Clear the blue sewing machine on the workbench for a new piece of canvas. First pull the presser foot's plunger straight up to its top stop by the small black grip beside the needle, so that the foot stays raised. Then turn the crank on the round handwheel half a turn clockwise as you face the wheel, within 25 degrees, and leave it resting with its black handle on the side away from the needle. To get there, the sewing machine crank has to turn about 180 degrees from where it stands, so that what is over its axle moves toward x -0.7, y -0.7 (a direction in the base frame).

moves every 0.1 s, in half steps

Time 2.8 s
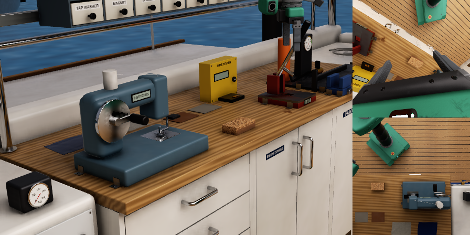C516 R591573681501600499506499400110e626472645

R500498500500500500497
R486504499498496504500
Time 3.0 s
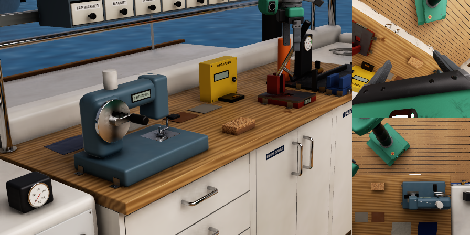C516 R591573681500600499507499400110e626472645

R462510496495492510491
R432518493492486515500
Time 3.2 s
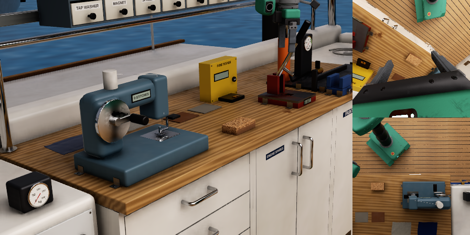C516 R585575680496600497511497401101e625474647

R410528489490480522494
R399532488489478526500
